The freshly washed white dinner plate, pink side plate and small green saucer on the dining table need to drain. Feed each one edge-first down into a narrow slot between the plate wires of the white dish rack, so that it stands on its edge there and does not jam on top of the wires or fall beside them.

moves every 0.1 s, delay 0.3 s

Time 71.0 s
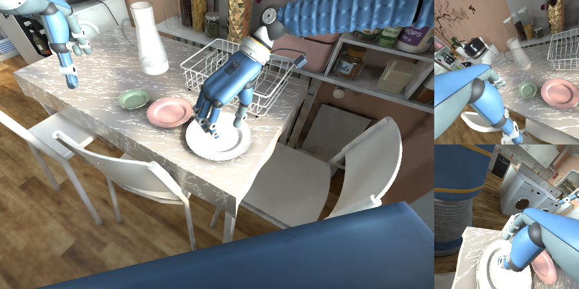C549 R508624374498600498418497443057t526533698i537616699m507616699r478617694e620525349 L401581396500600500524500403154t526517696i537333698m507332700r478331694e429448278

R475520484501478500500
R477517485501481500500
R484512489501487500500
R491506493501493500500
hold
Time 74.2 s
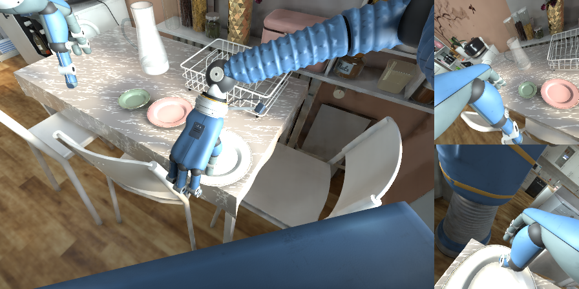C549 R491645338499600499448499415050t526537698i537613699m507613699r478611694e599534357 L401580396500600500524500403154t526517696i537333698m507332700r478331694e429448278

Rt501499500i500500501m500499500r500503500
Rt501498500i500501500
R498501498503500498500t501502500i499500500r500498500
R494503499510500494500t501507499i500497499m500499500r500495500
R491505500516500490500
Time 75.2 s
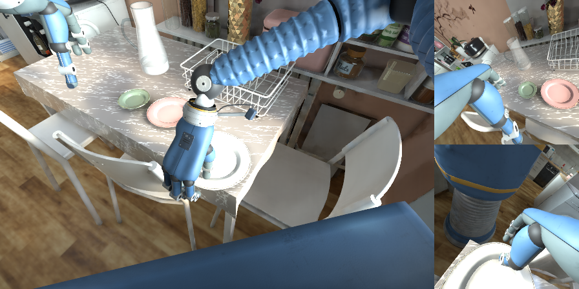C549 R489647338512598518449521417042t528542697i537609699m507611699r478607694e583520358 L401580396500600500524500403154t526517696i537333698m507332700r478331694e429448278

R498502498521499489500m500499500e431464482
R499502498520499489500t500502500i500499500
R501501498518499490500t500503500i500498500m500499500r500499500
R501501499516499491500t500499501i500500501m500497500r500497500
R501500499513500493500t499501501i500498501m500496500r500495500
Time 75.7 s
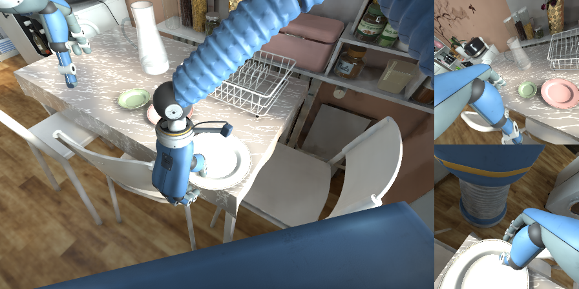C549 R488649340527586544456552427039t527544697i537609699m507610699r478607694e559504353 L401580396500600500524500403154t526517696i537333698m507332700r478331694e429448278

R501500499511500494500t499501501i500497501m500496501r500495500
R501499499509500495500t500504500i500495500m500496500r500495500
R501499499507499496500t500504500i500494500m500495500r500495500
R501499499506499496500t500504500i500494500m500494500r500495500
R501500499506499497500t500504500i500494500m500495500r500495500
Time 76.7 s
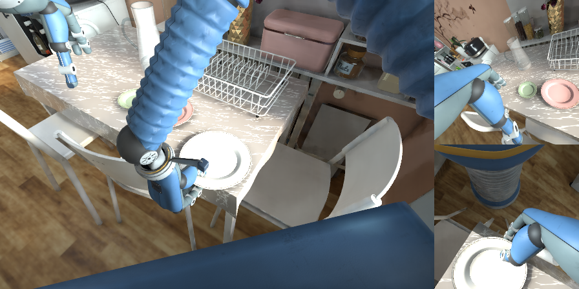C549 R488649341541562567468578447018t527553698i537596700m507597700r478593694e526494338 L401580396500600500524500403154t526517696i537333698m507332700r478331694e429448278

Rt500504500i500493500m500495500r500495500
Rt499505500i500495499m500495500r500500499
Rt499500500i500498499m500494500r500501499
Rt500506498i500494498m500499499r500498499
Rt501516494i499488496m500497497r500498499
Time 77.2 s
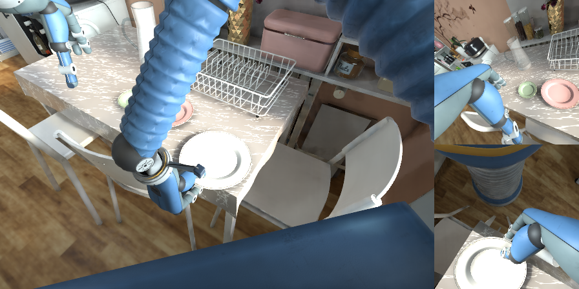C549 R489649341542559569470581450004t527558698i537587701m507588700r478587694e521494335 L401580396500600500524500403154t526517696i537333698m507332700r478331694e430448278

Rt503526491i499483494m500495496r500497499
R502498499t503527490i499483493m500494497r501496499
Ri499483493r501497499
R502499499r501496499
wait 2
R503486503496500503500
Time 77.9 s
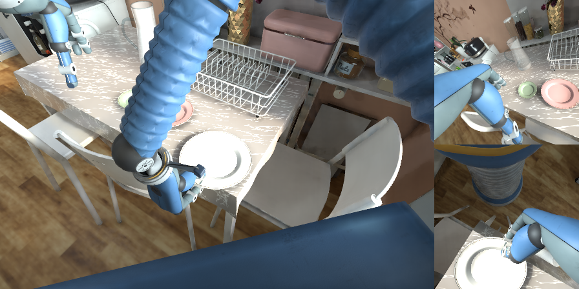C549 R489649341542558569470581450000t527561697i537585700m507586699r478587693e521494335 L401580396500600500524500403154t526517696i537333698m507332700r478331694e429448278

R506471507492500505500e546487517
R508455511488500508500e573480524
R511447514485500509500e589482526
R511442516484501510500e596488524
R511440517484501510500e594495519
R511439517484501509500e588502515
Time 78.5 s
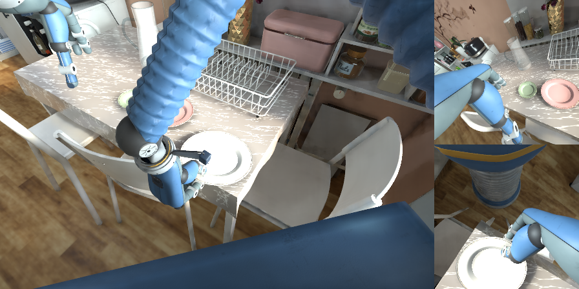C549 R490642343539564566467577445000t527561697i537585700m507586698r479586693e532489338 L401580396500600500524500403154t526517696i537333698m507332700r478331694e430448279

R511438517485501509500e580508510
R510440518485502509500e572512507
R510441521487503509500e563514504
R508443528488505510500
R507446535491508510500
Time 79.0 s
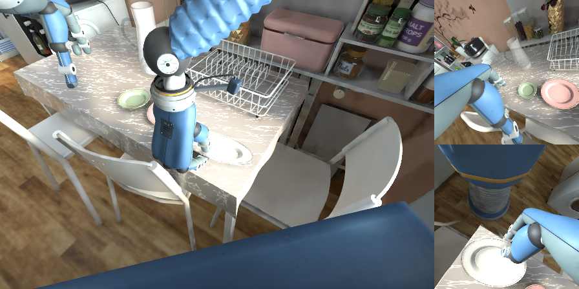C549 R493617349526585546457553427000t527561697i537584700m507586698r479585693e578487347 L401580396500600500524500403154t526517696i537333698m507332700r478331694e429448278

R505450544493512511500
R503455551496515512500
R501459558499518512500
R499464560501520512500e520510499
R498467561503521512500
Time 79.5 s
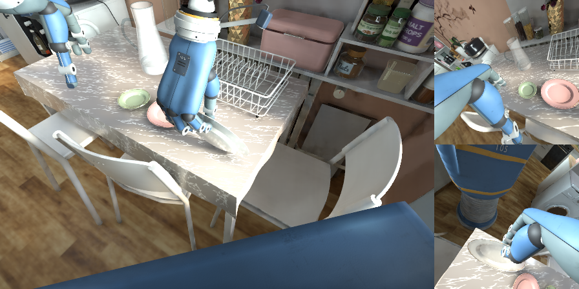C549 R495598359516594530445534424000t526560697i537584699m507586698r479584693e596491347 L401580396500600500524500403154t526517696i537333698m507332700r478331694e428448278

R498469560503521512500
R498469559504521512500
R498469559504520512500
R498469558504520512500e507508501
R498469558504521513500
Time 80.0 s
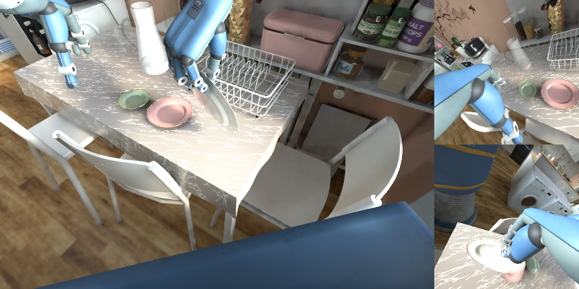C549 R494585383506597524421520442000t527560697i537584699m507586698r479584693e606494345 L401580396500600500524500403154t526517696i537333698m507332700r478331694e429448278

R498469558504521513500t504527490i499484494r499499500
R498469559504521513500
R499470560504521513500
R499471561504521513500
R501474563504520513500e493513508
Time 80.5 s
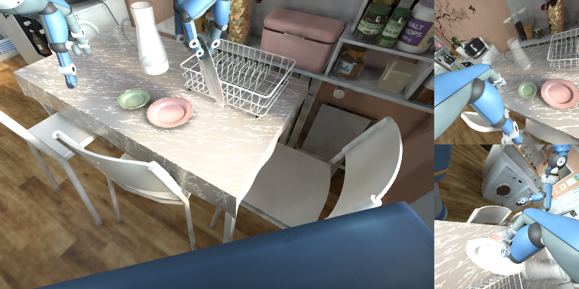C549 R492572411496597525404504471000t527560697i537584700m507586698r478585693e610497345 L401580396500600500524500403154t526517696i537333698m507332700r478331694e428448277

R502477564504520513500
R505482564504519512500
R507486564505519512500r501498499
R509491563505518511500
R512495562505517511500
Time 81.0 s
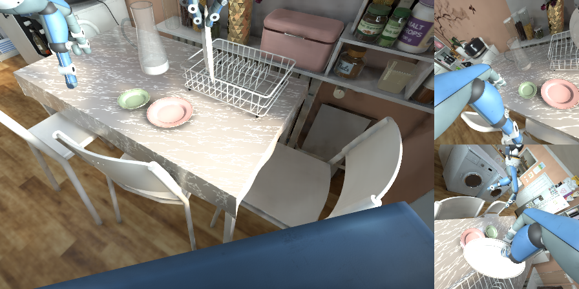C549 R491564434488595528401488497000t527561697i536584700m507585698r478585693e609499346 L401580396500600500524500403154t526517696i537333698m507332700r478331694e429448277

R514500561504516510500
R516504561504516510500
R516507560504515509500
R516507557504515508500
R513505546504512507500
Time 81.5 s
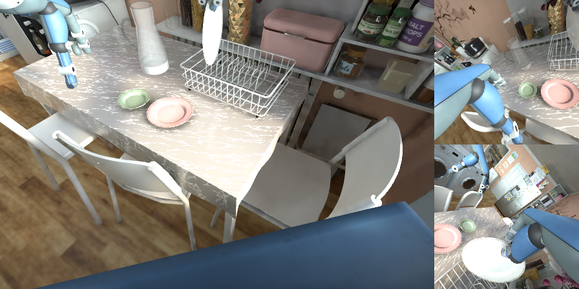C549 R495561462481592534406473521000t527561697i536584700m507585698r478584693e604505350 L401580396500600500524500403154t526517696i537333698m507332700r478331694e429448277

R508502533504510505500
R504499518
Re487515506
R499495500m501497499
hold
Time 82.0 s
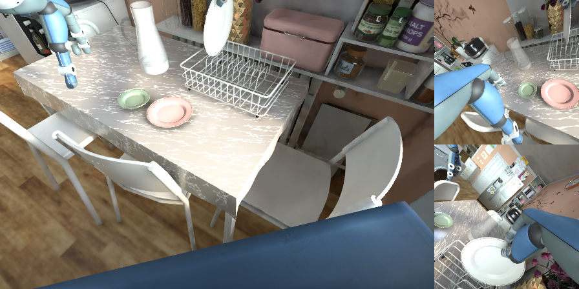C550 R501565485477589539415462538000t527561697i536584700m507585698r478584693e596515354 L401580395500600500524500403154t526517696i537333698m507332700r478331694e429448276

hold
hold
hold
R497506495502501501500
R496516493502501502500
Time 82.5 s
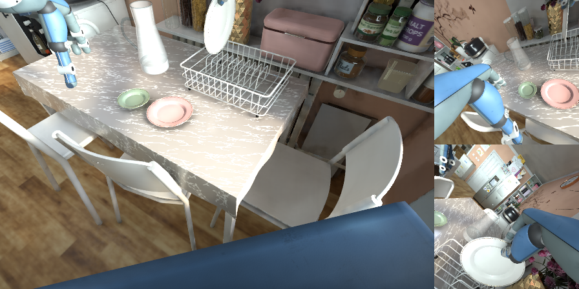C550 R501565487478589541416461538000t527561697i536584700m508586699r478584693e596516355 L401580395500600500524500403154t526517696i537333698m507332700r478331694e429448277

R497525492
R501528493
R504527494501500501500
R504526494
R503526495
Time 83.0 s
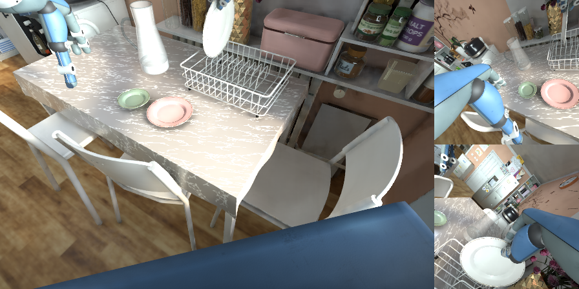C550 R500571486477588542417459539000t527561697i536584700m508586699r478584693e600519354 L401580395500600500524500403154t526517696i537333698m507332700r478331694e429448277

R500527497
R497526499500500499500
R493523501499500497500
R490517503498500496500
R489511503498500495500
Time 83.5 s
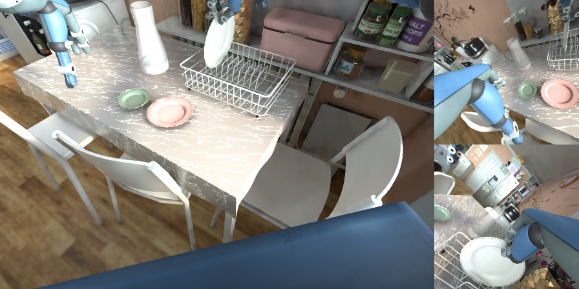C550 R502582485476587543418458539000t527561697i536584700m508586699r478584693e603524355 L401580395500600500524500403154t526517696i537333698m507332700r478331694e428448277

R492505502
hold
hold
hold
hold
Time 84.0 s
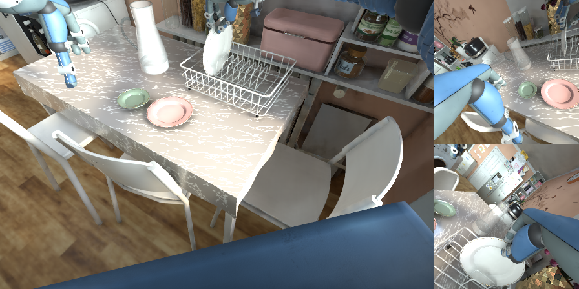C550 R499591487479589540416463539000t527561697i536584700m508586699r478584693e595528357 L401580395500600500524500403154t526517696i537333698m507332700r478331694e429448276

hold
R499500498t502514496i500491497m500498500r500499500
R498501499t500499500i500499500m500499500r500499500
Rt500498500i500501500m500501500r500502500
Rt500497500i500502500m500503500r500503500
Rt500497500i500504500m500505500r500505500
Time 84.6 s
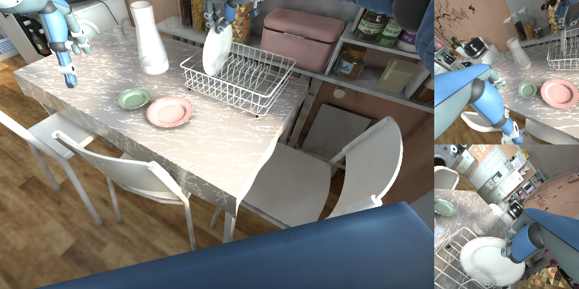C549 R498591487480589540416463540000t527561698i537585700m508586699r478585693e594527357 L401580396500600500524500403154t526517696i537333698m507332700r478331694e429448277

Rt500493500i500511501m500509500r500511500
R499497497500500500500t500488500i500516499m500513500r500515500
Rt500491500m500511500
Ri500507499r500507500
R499497497i500502500
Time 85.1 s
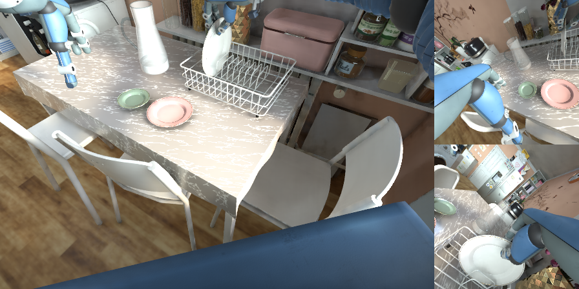C550 R498592487480589540416464539009t527556698i537591701m508591699r478591693e594528357 L401580396500600500524500403154t526517696i537333698m507332700r478331694e429448277

R499496497
R501485496
R504472495
R504457490500499500500
R502449484499498500500t500496500i500504500m499505500r500504500
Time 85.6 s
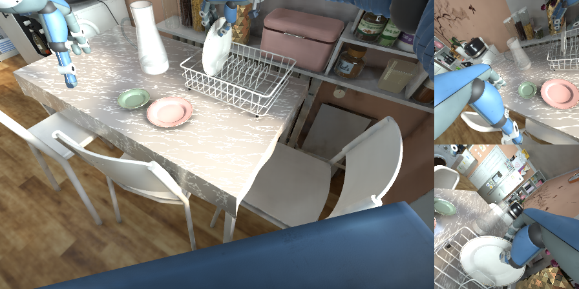C549 R498592487480590540416464539030t527547698i537603700m508602699r478603693e594528357 L401580396500600500524500403154t526517696i537333698m507332700r478331694e429448277

R490451471498494499500
R478459458496491499500i500503500
R467471448495487499500
R463482443494485499500e494497501
R462498442494484499500e492507504
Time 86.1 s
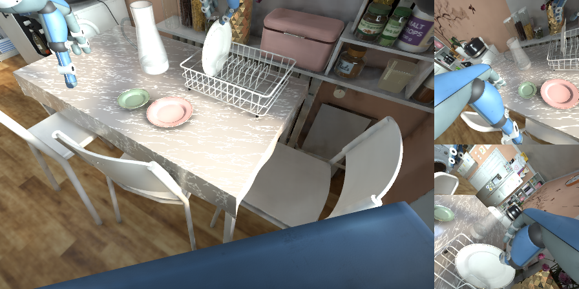C549 R499577483479589539415463538036t526544698i537606700m507606699r478607693e598518355 L401580395500600500524500403154t526517696i537333698m507332700r478331694e428448277

R462513443493484499500e489516507
R465529446493484499500
R466539450493484500500
R469547454493484500500
R470551456493485500500
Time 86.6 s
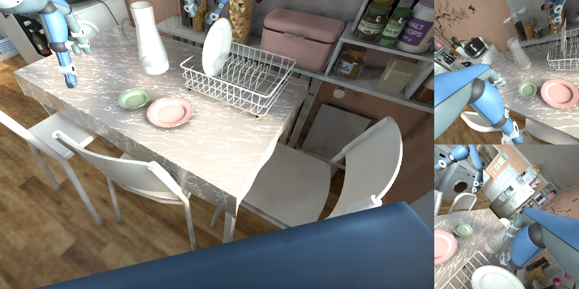C549 R484573459474592528408467521038t526543698i537607700m507607699r478607693e601515354 L401580396500600500524500403154t526517696i537333698m507332700r478331694e429448277

R473555459494485500500
R473556460494486500500
R475557461494486500500
R475557462494487500500
R475557462495487499500e467546507 Le500507509
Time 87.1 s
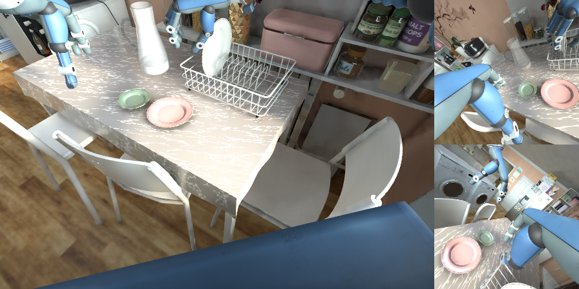C549 R473591441470594515405469505038t526543698i537607700m507607699r478607693e597524356 L401580396500600500524500403154t526517696i537333698m507332700r478331694e429448277

R475557462495487499500
R475556462495487499500
R477553464495488500500
R480544470496490500500
R485533477497493500500
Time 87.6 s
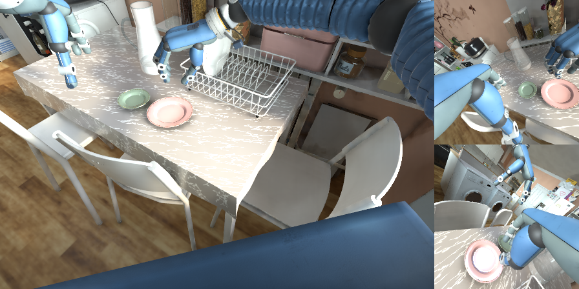C549 R462617424469595501406470487038t526543698i537607700m507607699r478607693e586543359 L401580396500600500524500403154t526517696i537333698m507332700r478331694e429448277

R492518486
R497507492
hold
hold
hold
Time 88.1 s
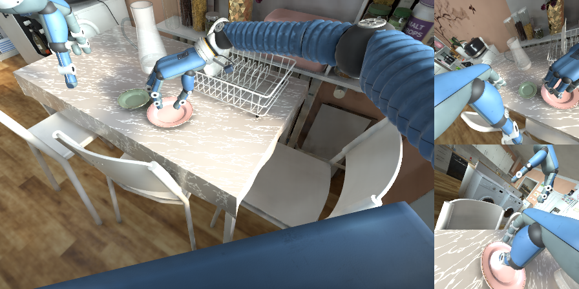C549 R455632413470595492408469478038t526543698i537607700m507607699r478607693e579552359 L401580396500600500524500403154t526517696i537333698m507332700r478331694e429448277

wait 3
R500498498
hold
hold
R500498499
hold
hold
R501509499
R502520499
R503529498
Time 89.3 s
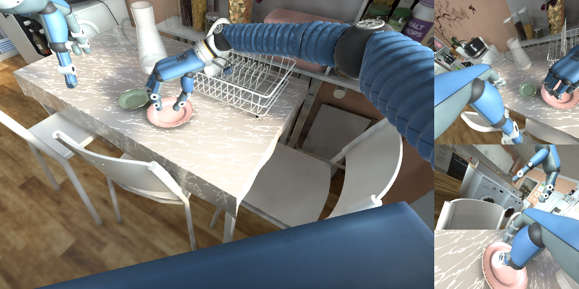C549 R455633413470595492408469478038t526543698i537607700m507607699r478607693e579552359 L401580396500600500524500403154t526517696i537333698m507332700r478331694e429448277

R505529497
R510520492501498500500
R517510485501496500500
R526501476501492500500
R533500466500489500500e524505497
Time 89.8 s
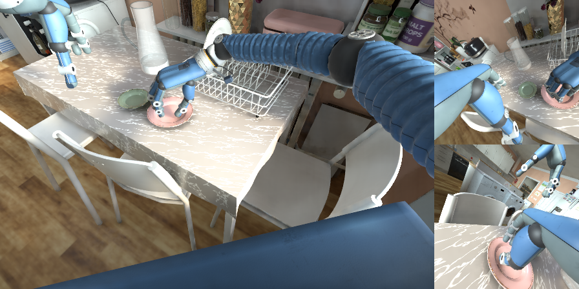C549 R456642412470595492408469477038t526543698i537607700m507607699r478607693e577557358 L401580396500600500524500403154t526517696i537333698m507332700r478331694e429448277

R539499460499486500500t501498501e525505497
R540499457499485500500e526505496
R541500454499484499500t502497501e523503497
R539500452498484499500t502497501e523502495
R537500450498484499500e521503495
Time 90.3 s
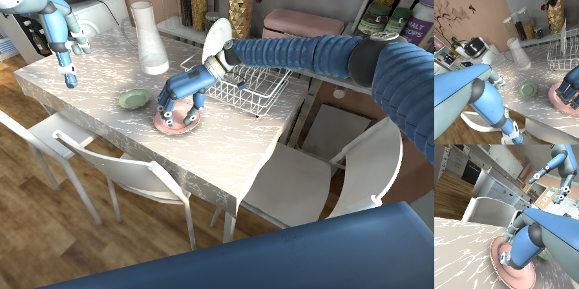C549 R469643400471595490412469463037t525544698i537607700m507607699r478607693e591557357 L401580396500600500524500403154t526517696i537333698m507332700r478331694e429448277

R535500449498483499500
R533500448498483499500t503497501
R530500446497483499500
R526500443497484499500
R521500441497484499500
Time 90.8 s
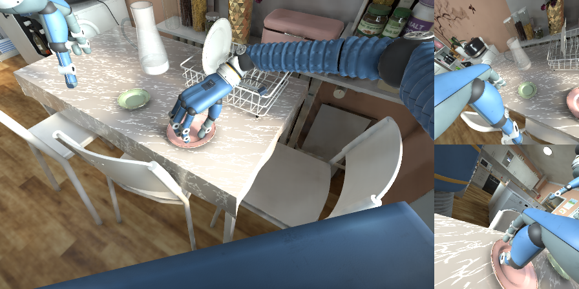C549 R483643383474595485421470446038t525544698i537607700m507607699r478607693e603555355 L401580396500600500524500403154t526517696i537333698m507332700r478331694e429448278

R516501439499484498500t503498500e504500499
R509501439500484496500e498498501
R502502443504485493500t504499500e491493504
R496503448507487491500e481485508
R491503457512490488500t502500500e473474511
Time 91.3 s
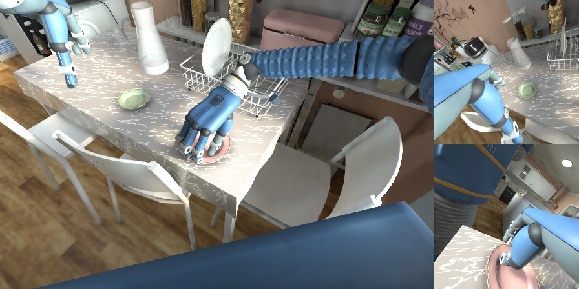C549 R492643360478596480435471430040t526541698i537607700m507607699r478607693e611553353 L401580396500600500524500403154t526517696i537333698m507332700r478331694e428448278

R490504464514492488500
R489503470511493491500
R490501473506493495500t500501500
R493500481t500502500
Rt500503500
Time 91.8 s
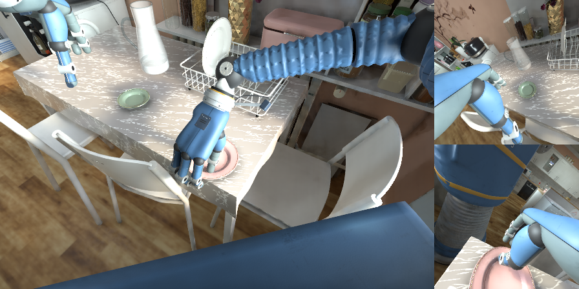C549 R492644343496600494444493418041t528540698i537607700m507607699r478607693e606542356 L401580396500600499524500403154t526517696i537333698m507332700r478331694e429448278

Rt499503500
Rt499504500
hold
hold
R496501498506500497500t500504499r500495500
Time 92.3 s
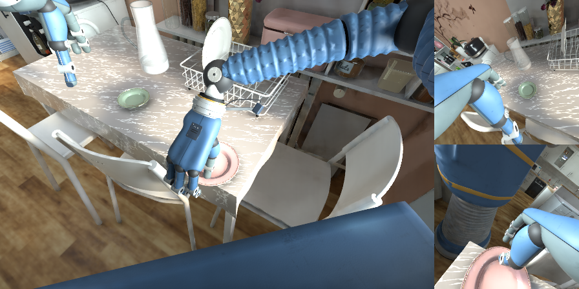C549 R490644337499600498448498415040t527541698i537607700m507607699r478607693e600537357 L401579396500600500524500403154t526517696i537333698m507332700r478331694e429448278

R492503498513500492500t500507498i500497499m501499500
R489504498519499489500e456462506
R488504499521499487500i500498500e446459505
R489503499521499487500
R491503500521500488500
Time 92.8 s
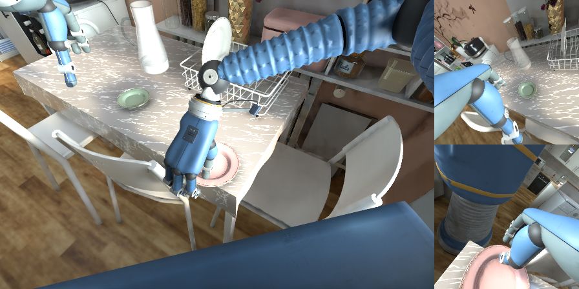C549 R489645337504600506448507415035t527545697i537605699m507607699r478603693e596534358 L401579396500600500524500403154t526517696i537333698m507332700r478331694e429448278

R494503499521500488500
R497503498521499488500t500502500
R499502497520499488500t500502500i500499500e434468485
R500502497520499489500t500503500i500498500m500499500r500499500
R500501498518499490500t499500501i500496500m499496500r500496500
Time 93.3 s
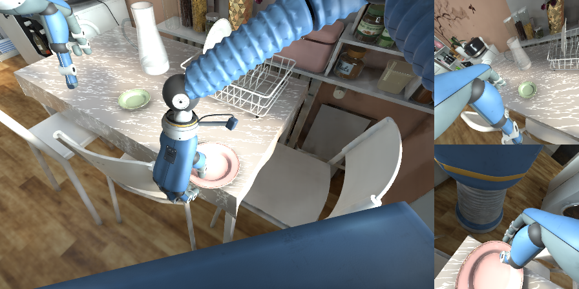C549 R487649339525589538454546424031t527548697i537604699m508606699r478602693e566512356 L401581396500600500524500403154t526517696i537333698m507332700r478331694e429448278

R500501499516499491500t499500501e448488483
R501500500514499492500t499501501i500496500m500496500r500496500
R501501499511499494500t500503500i500496500m500496500r500496500
R501500499509499495500t500504500i500496500m500496500r500496500
R501500499508500496500t500504500i500496500m500496500r500496500
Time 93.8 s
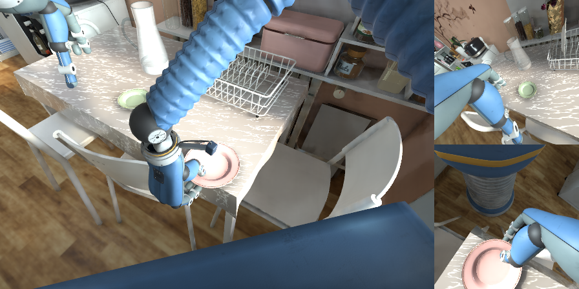C549 R487649341537571560463570439025t526550698i537600699m507602699r478598693e541502348 L401580396500600500524500403154t526517696i537333698m507332700r478331694e430448278

R501499499507500496500t500503500i500496500m500496500r500496500
R501500499506500496500t500503500i500496500m500496500r500496500
R501499499t500504500i500496500m500496500r500496500
R501499499i500496500m500496500r500496500
R501499499501499500500t500504500i500496500m500496500r500496500
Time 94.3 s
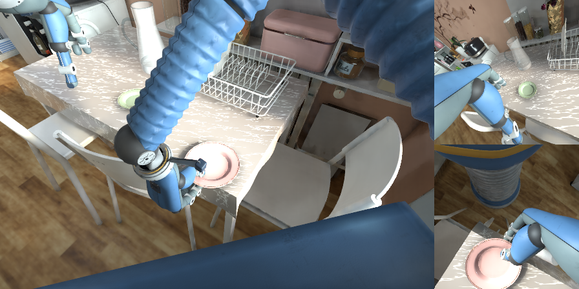C549 R488649341542561568469580448013t527555698i537594699m507596699r478592693e529501343 L401580396500600500524500403154t526517696i537333698m507332700r478331694e430448279

Rt500504500i500496500m500496500r500496500
Rt500504500i500495500m500496500r500497500
Rt500499500i501500500m500496500
R502491501498500502500i500501500m500496500r500501500e516500508
R505478505493501505500t500501499i500498499m500499500r500499500e539493514
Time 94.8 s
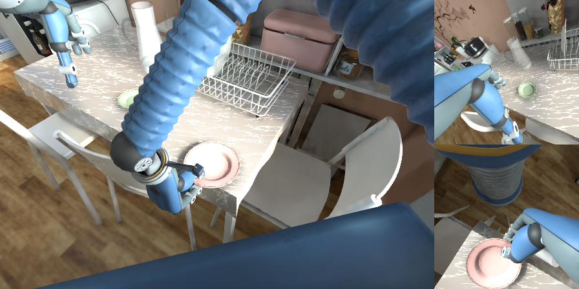C549 R488649341542559569470581450003t527560698i537588700m507589699r478587694e527501341 L401580396500600500524500403154t526517696i537333698m507332700r478331694e430448278

R508462510487501508500t501512497i499492498m500498499e562477515
R511450514483501511500t502522493i499486495m501496497r500497499e573463508
R512443517480500512500t503527490i499484494m501493496r500496498e577457501
R511440518480501513500r500496498e577462497
R510440520480502513500i500484494e579478500
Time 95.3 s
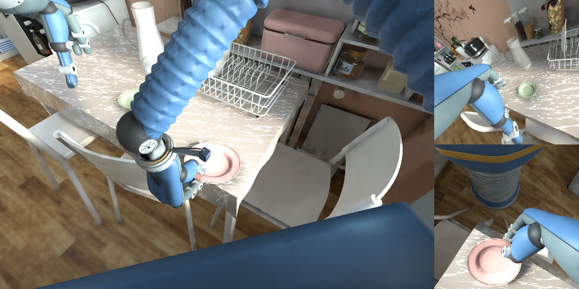C549 R489640343537569562465572441000t527562697i537587700m507587699r478586694e543493345 L401580396500600500524500403154t526517696i537333698m507332700r478331694e430448278

R510441524481504514500t502525491
R511444531484507514500r501499500
R513446539487510514500t502526490
R513451547490513514500
R512457552494516514500
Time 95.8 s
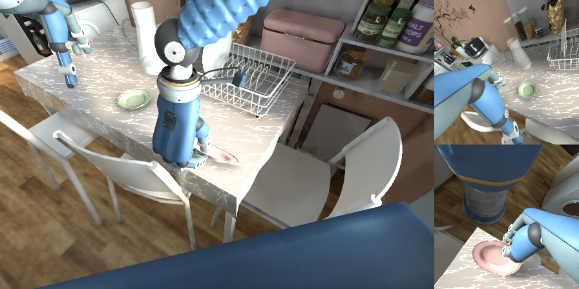C549 R492618351521590538451544424000t527563697i538587700m507586698r478584693e578485346 L401580396500600500524500403154t526517696i537333698m507332700r478331694e429448278

R511462556497519514500
R511466557499520513500e539516497
R510468558500521513500e534515496
R510470556501521512500e530514496
R510471556501521512500
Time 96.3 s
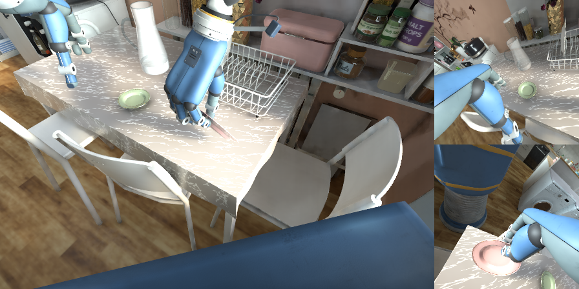C549 R495601371508597524428522434000t527563697i538586700m507586698r479584693e603492345 L401580396500600500524500403154t526517696i537333698m507332700r478331694e429448278

R510471555502521513500
R509471555502521513500
R509471555502521514500
R509471555501521514500m500495498
R510471556501521514500
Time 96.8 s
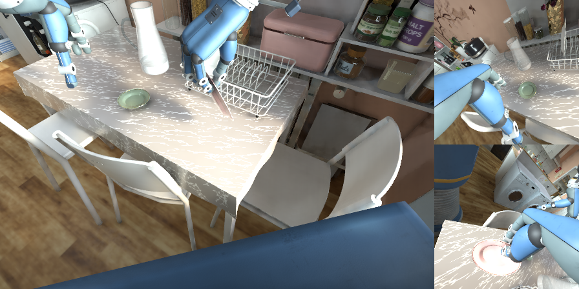C549 R498590394497597522409506458000t527563697i538586700m507586698r479584693e616497343 L401580396500600500524500403154t526517696i537333698m507332700r478331694e429448278

R511472557501521513500
R512474559502521513500
R513476560502520513500e505518505
R515480562502520513500
R518484563502519513500
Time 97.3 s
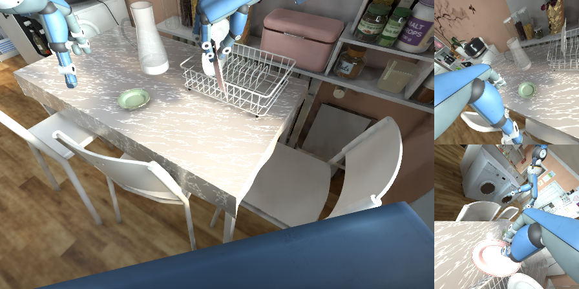C549 R501579419485596524402488487000t527563697i538586700m507587699r479584693e622500341 L401580396500600500524500403154t526517696i537333698m507332700r478331694e428448278

R520489563502518512500
R521494562502517511500
R522498562502516510500
R523502561502515510500
R525504560502515509500
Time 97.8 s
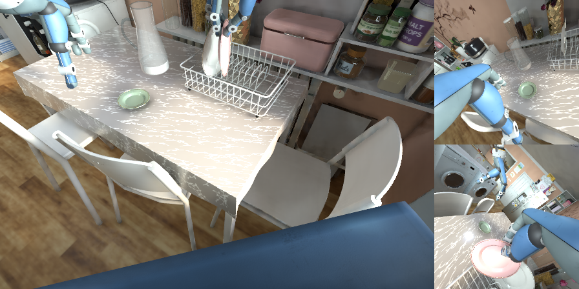C549 R508574445475593528405471513000t527563697i538587700m507587699r479584693e624508343 L401580396500600500524500403154t526517696i537333698m507332700r478331694e428448277

R525507559502514509500
R525507558502514508500
R522506551502512507500
R517505540502510505500
R511502526502507504500
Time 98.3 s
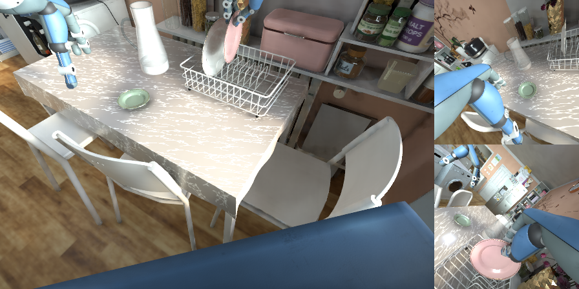C549 R517576469470590532413460530000t527563697i538587700m507587699r479584693e620516347 L400580396500600500524500403154t526517696i537333698m507332700r478331694e428448277

R504499512502505502500
hold
hold
hold
hold
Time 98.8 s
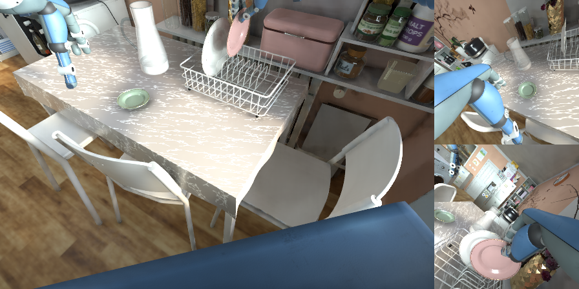C550 R522578483467587536420454539000t527563697i538587700m507587699r479584693e614525351 L400580395500600500524500403154t526517696i537333698m507332700r478331694e428448277

R502507497501499500500i498483493m500496498
R505516495
R507525494501499500500
R506527494
R505526494
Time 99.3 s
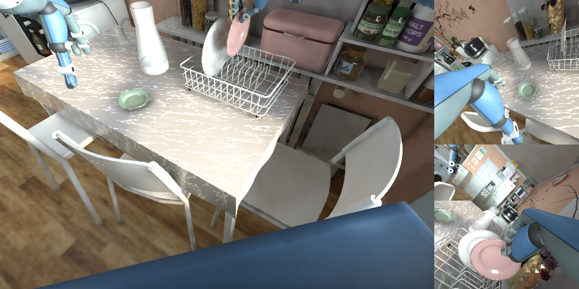C549 R523581483468587537420454538000t527563697i536587700m507587699r479584693e616526351 L400580396500600500524500403154t526517696i537333698m507332700r478331694e428448277

R504526494
R503527495
R500528497
R496527499499500499500
R494524501499500498500
